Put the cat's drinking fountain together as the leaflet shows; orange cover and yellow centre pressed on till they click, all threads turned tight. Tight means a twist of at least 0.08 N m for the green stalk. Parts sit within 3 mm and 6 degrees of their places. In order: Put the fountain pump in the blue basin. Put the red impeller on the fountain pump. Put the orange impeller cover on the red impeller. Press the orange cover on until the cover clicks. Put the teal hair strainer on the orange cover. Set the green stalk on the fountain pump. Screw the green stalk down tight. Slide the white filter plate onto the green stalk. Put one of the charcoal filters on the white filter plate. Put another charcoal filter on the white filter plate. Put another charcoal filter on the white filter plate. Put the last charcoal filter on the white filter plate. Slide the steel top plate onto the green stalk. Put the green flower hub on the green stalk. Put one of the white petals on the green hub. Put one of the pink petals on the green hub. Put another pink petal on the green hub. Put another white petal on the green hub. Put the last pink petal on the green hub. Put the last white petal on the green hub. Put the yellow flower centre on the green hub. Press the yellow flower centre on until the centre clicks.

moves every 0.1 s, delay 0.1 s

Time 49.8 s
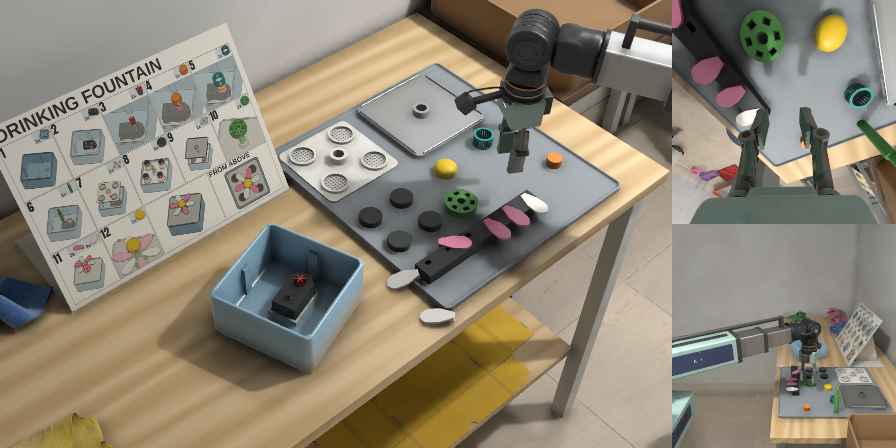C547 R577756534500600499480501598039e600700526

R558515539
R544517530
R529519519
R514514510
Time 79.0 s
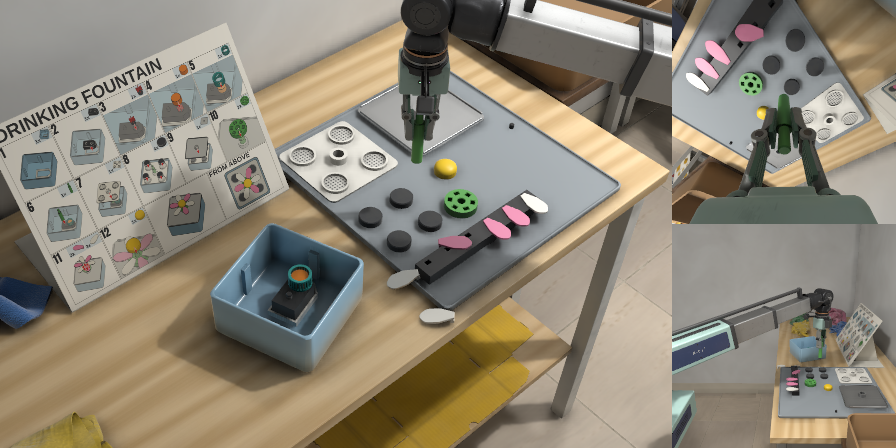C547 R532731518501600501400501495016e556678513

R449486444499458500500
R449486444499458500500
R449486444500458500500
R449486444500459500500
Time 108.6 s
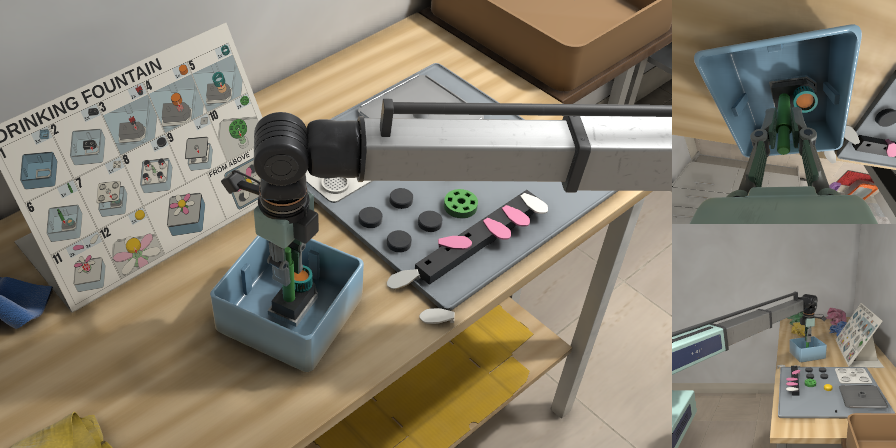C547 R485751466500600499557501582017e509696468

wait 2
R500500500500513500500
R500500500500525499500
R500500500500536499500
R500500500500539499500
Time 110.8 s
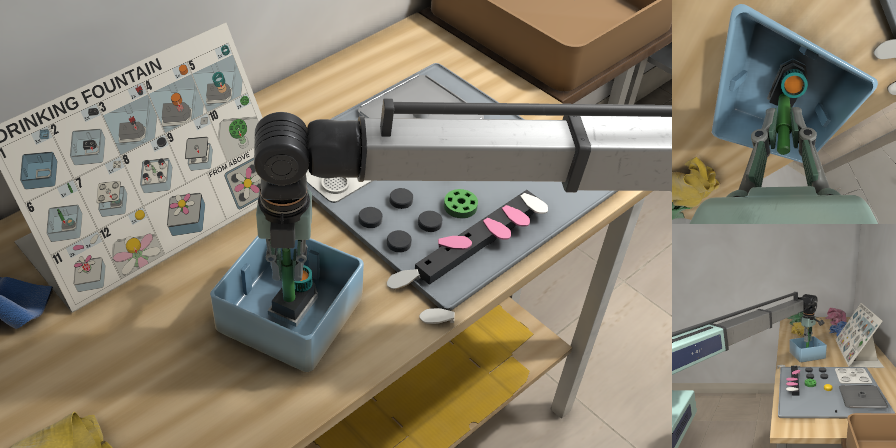C547 R485751466500600499600500498016e509696468

hold
R500500500500503500500
R500500500500506500500
R500500500500509500500
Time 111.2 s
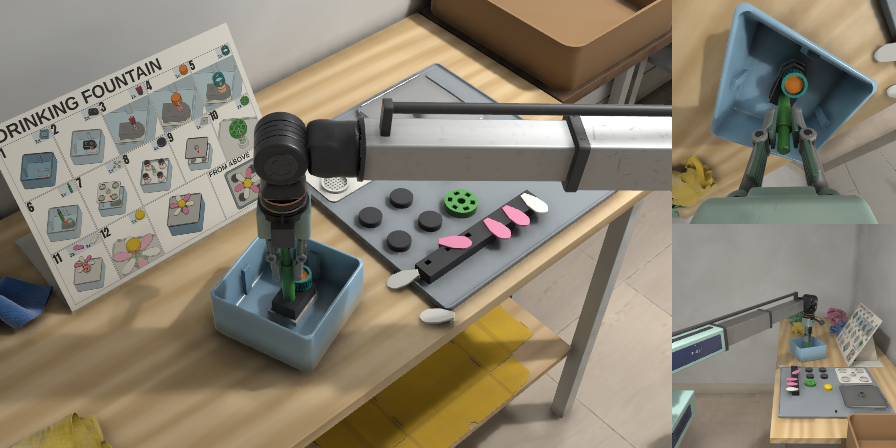C547 R484751466500600499600500499016e509696468

R500500500500510500500
R500500500500508500500
hold
hold
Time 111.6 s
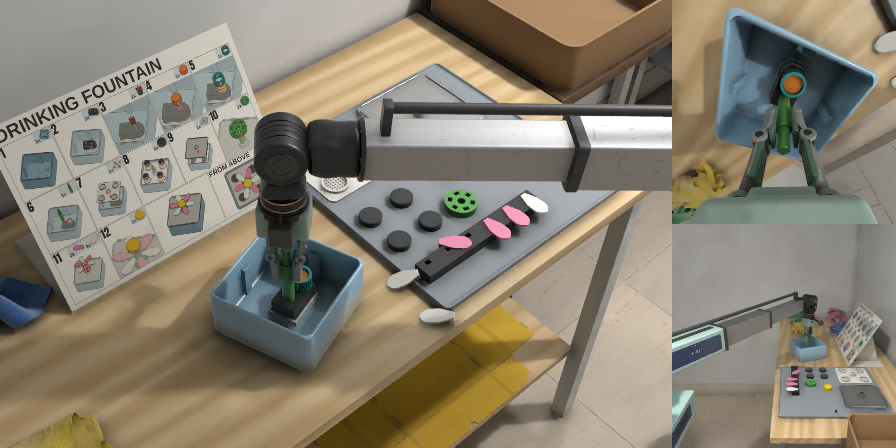C547 R484751466500600499600500490016e509696468

hold
hold
R500500500500501500513
hold
hold
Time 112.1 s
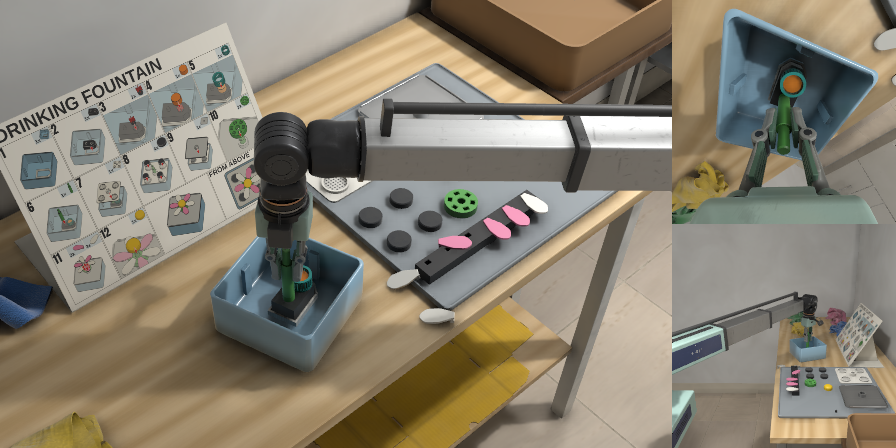C547 R484751466500600499599500489026e509696468

hold
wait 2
R500486500
R500471500
R500451501
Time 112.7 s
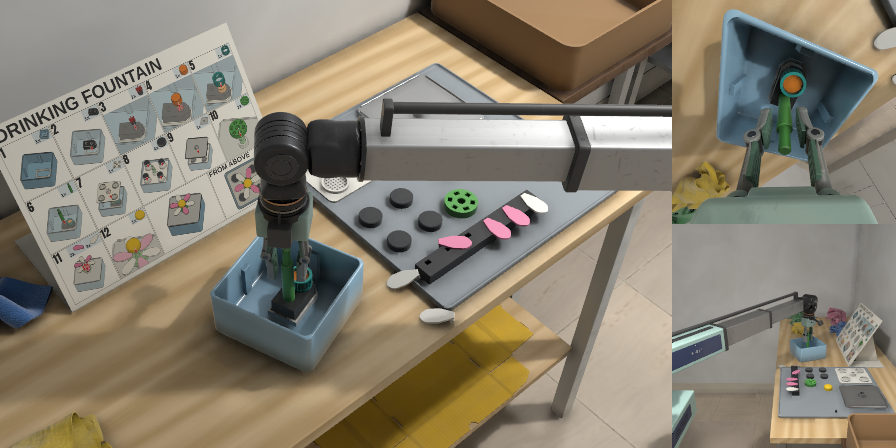C547 R484750466500600499599500489030e509693468

R501439504
R504441519500497500500
R508451536500494500503
R512474553500492500500
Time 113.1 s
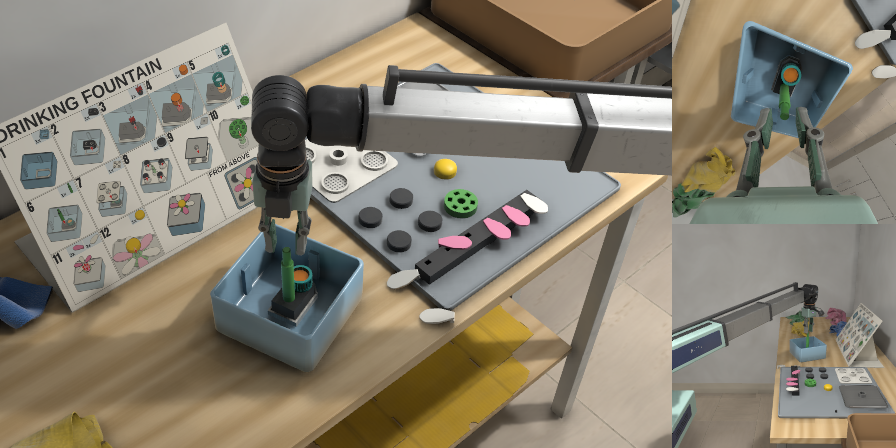C547 R485733468500600499599500490030e510678472

R515496564500491500504
R516514569500490500500
R517524570501490500500
R516529569501490500500
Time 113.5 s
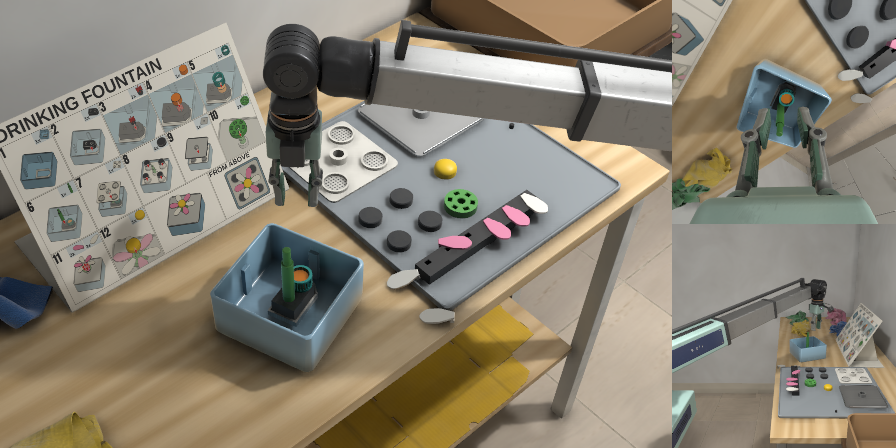C547 R489730485500600499600500498034e513677485

R516531569501490500503
R516533569501490500500
R517533569500490500500
R517532569500490500500
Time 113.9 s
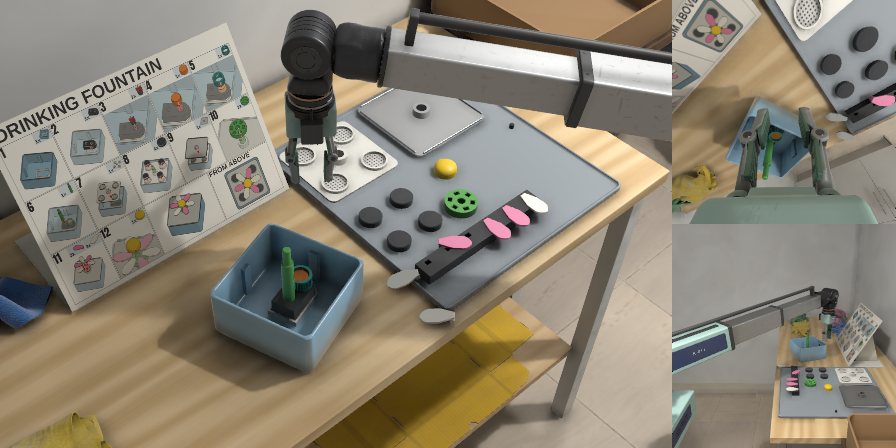C547 R493739506500600499600500509037e518685503

R517532569500490500503
R516532569501490500500
R516532568501490500500
R516533567501491500500
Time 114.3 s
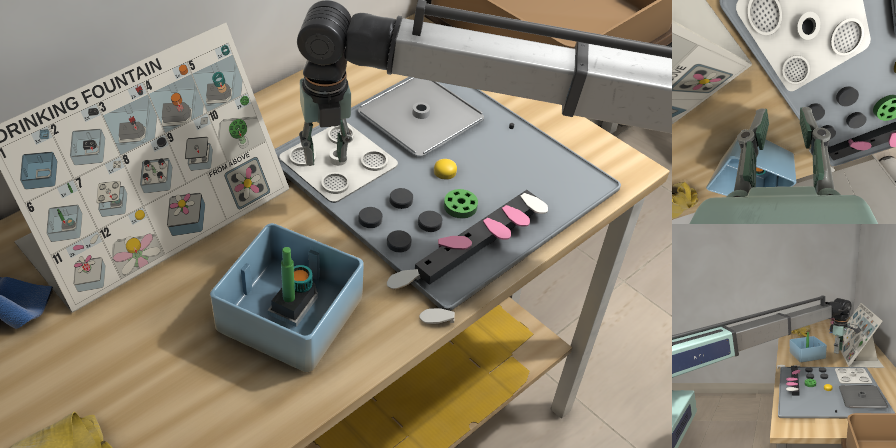C547 R499750529500600499598500521040e524696527

R515533562501492500500
R511531547501494500500
R507527529
R503518514500498500500
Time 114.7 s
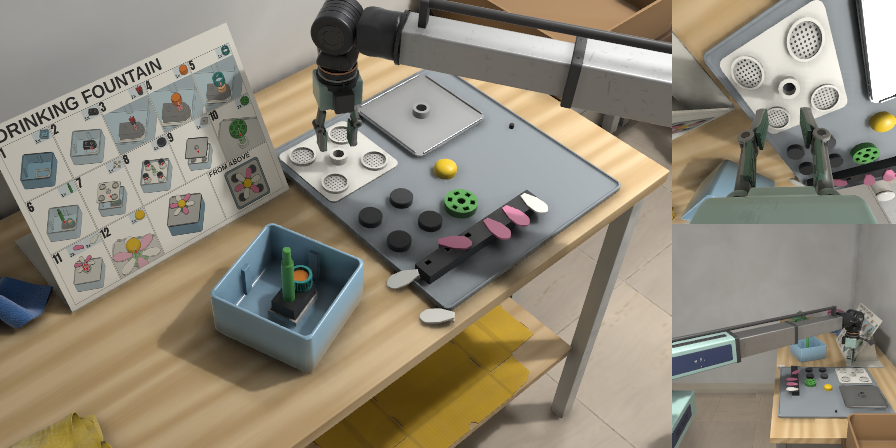C547 R503759546500600500596500528040e527703539

R501510506
hold
hold
hold
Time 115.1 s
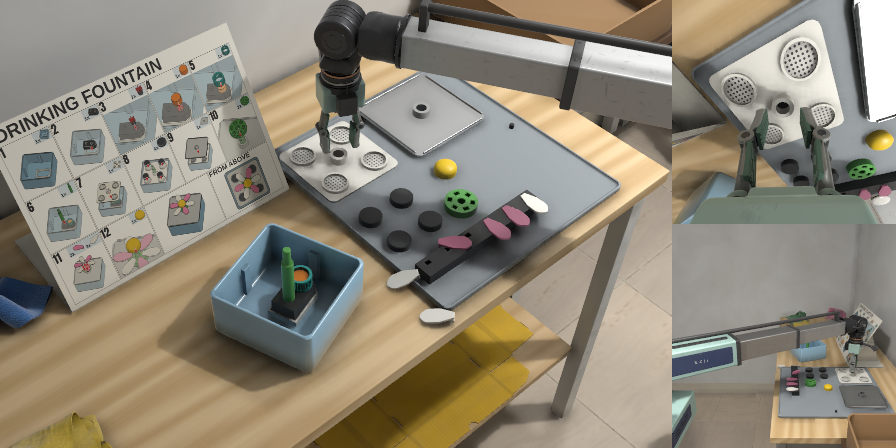C547 R503764550500600500595500530040e527707542

hold
R500508500500499499500
R499515500
R499519500
R499518500501499500500
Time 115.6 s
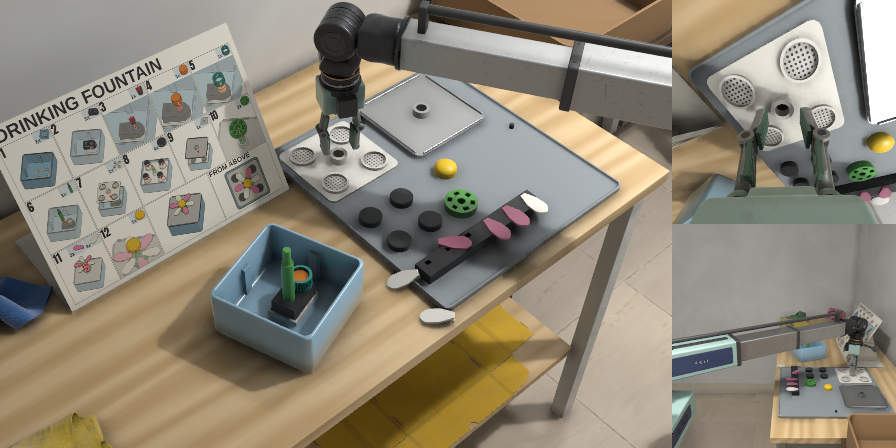C547 R503766550501600500595500530040e527710542

R499512500
hold
R500503500500500500500
R500501500500500500460
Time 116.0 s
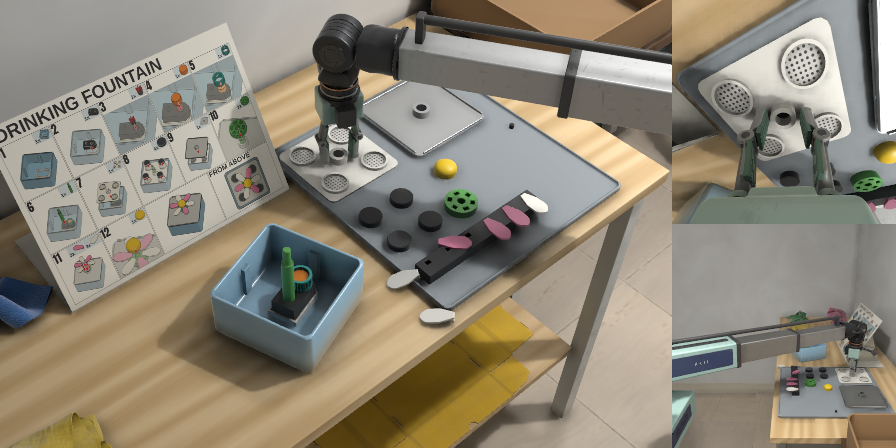C547 R503770550501600500595499531040e527712542

hold
hold
hold
hold
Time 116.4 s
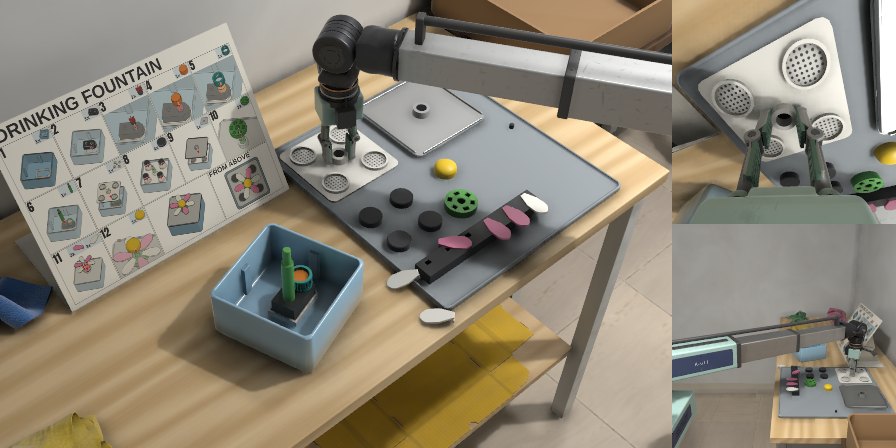C547 R503770550500600500595499531029e527712542

hold
R500487500
R500473499
R500453499
R499440496
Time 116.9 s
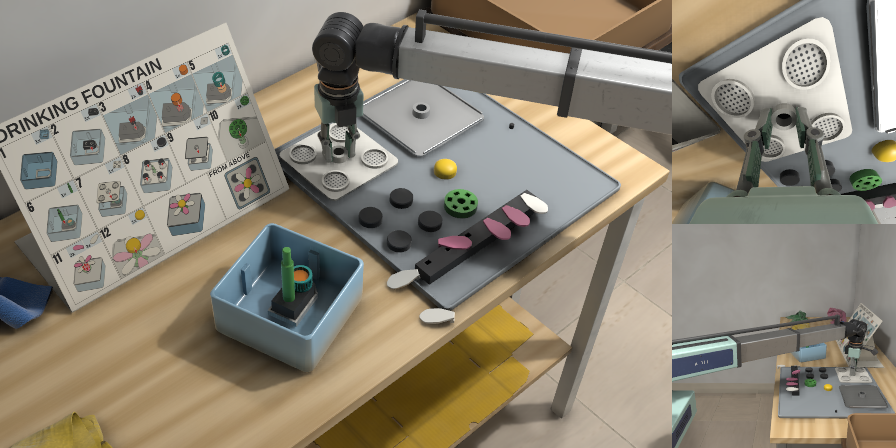C547 R503768550501600500595499531029e527710542

R497436486500499500500
R493438472500497500500
R490448456500494500500
R487459444500492500500
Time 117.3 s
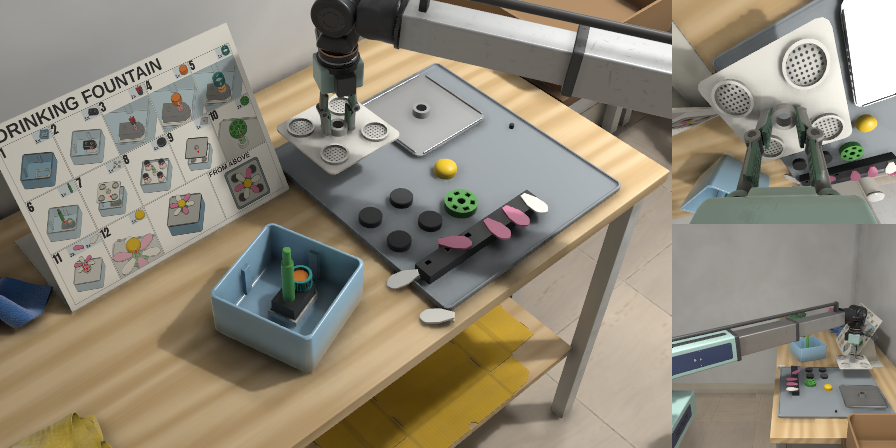C547 R502749547500600500595500532029e526694539

R486471436500491500500
R485479431500492500500
R484485429500492500500
R484487428500492500500
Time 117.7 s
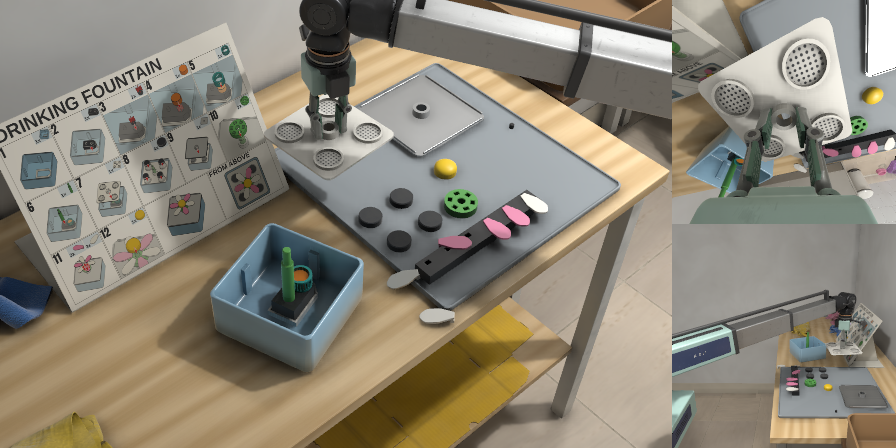C547 R498739529500600501592499540029e522684523

R484489428499491500500
R484490428499491500500
R484490428499491500500
R484490427500491500500
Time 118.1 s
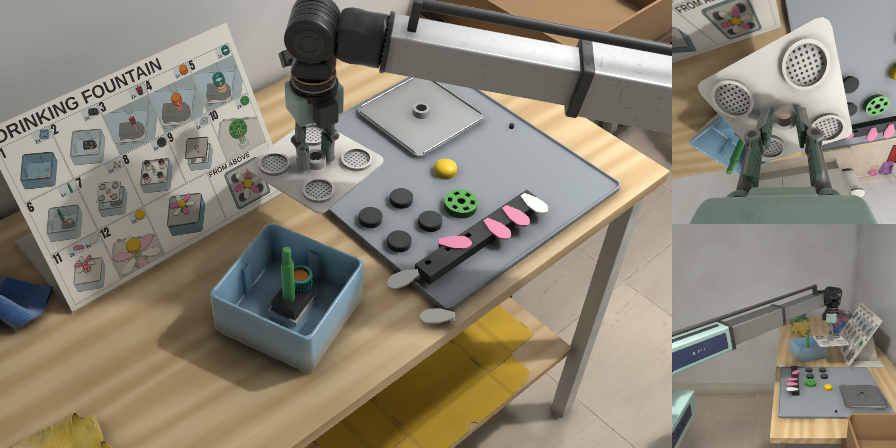C547 R493735504500600501587499549029e517680499

R484490427500491500500
R484491427500491500500
R484492430500491500500
R485495434500492500500
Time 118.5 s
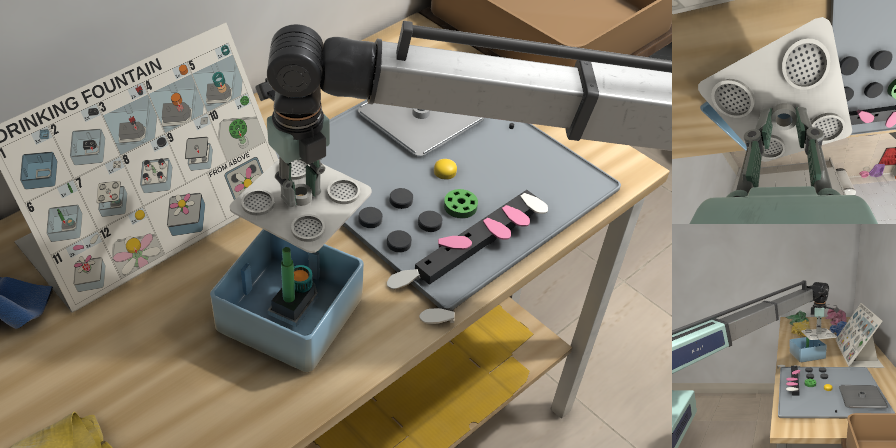C547 R489732484500600501583499556029e513678483

R489502450500494500500
R493508467499496500500
R497509484
hold
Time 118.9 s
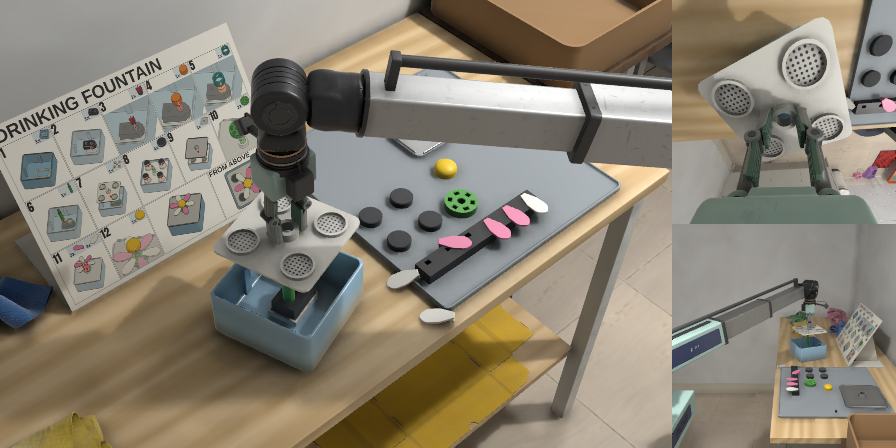C547 R485732467500600501579499562029e509678468

R500503498
hold
hold
hold
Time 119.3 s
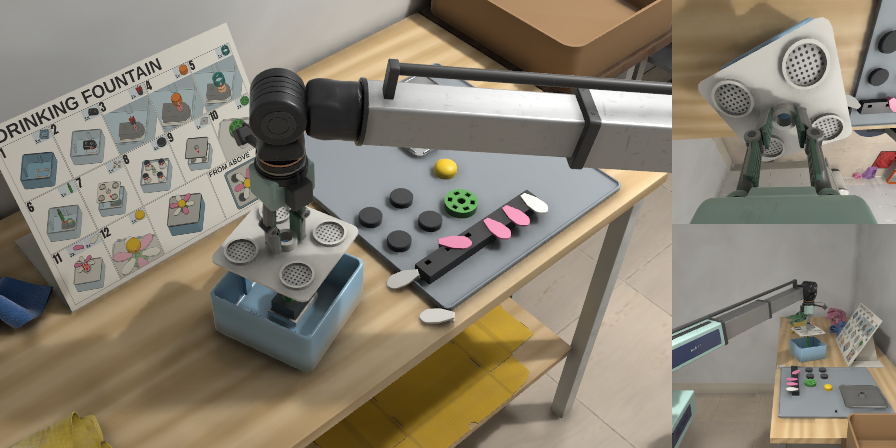C547 R485733466500600500578500563029e509680467

R500505500501499500500
R500510501
R500516500
R500519501
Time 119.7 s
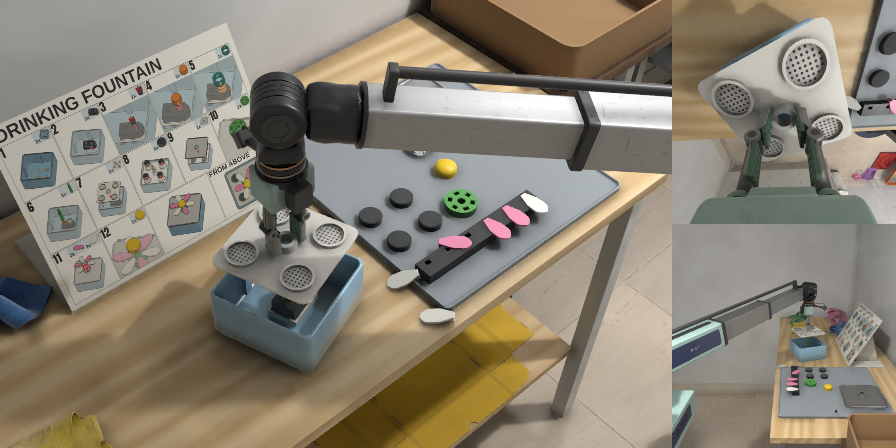C547 R485735466500600501578499563029e509681467

R500520500
R500521500
R500522500
R501523500
